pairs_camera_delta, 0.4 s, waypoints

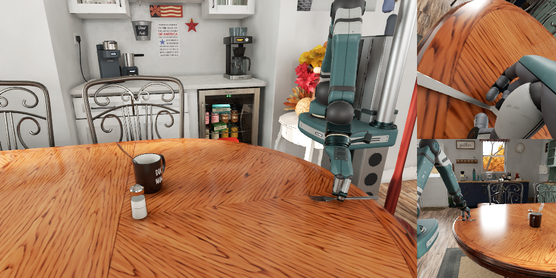R 356 159 723, -1 94 34, -32 32 -89, 12, tips 17 28 107, 17 66 107, 6 43 74. Camera 395, -2 -94 -33

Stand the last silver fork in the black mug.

position x=-2 y=+5 z=-4 rotation rx=-0.1 ry=+0.0 rz=-0.1 grip=+1 thumb thumb_x=+0 thumb_y=-1 thumb_z=+0 index index_x=+0 index_y=+0 index_z=+0 middle middle_x=+0 middle_y=+0 middle_z=+0
